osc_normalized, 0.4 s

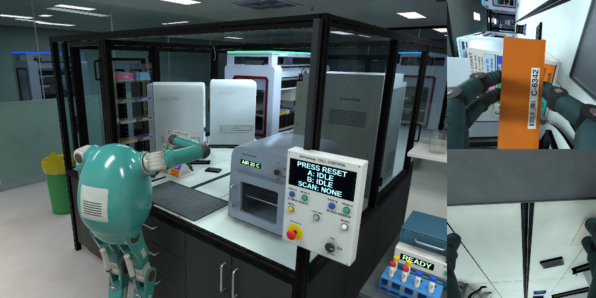R 525 -132 201, 37 -9 -92, 31 95 3, 126, tips 0 -80 143, 12 79 144, -12 79 144. L 520 76 163, 95 -29 -9, -10 0 -100, 38, tips 0 27 145, 12 -28 147, -12 -29 146. Base. Camera -1442 -1201 938, 90 35 -26, 37 -93 1

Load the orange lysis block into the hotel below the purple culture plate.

[0.077, -0.173, -0.131, -0.123, -0.438, 0.063, -0.99, 0.000, 0.000, 0.000, 0.000, 0.000, 0.000, 0.000, 0.000, 0.000, 0.132, 0.029, 0.182, -0.002, 0.008, 0.449, 0.63, 0.000, 0.000, 0.000, 0.000, 0.000, 0.000, 0.000, 0.000, 0.000, 0.000, 0.000, 0.000]
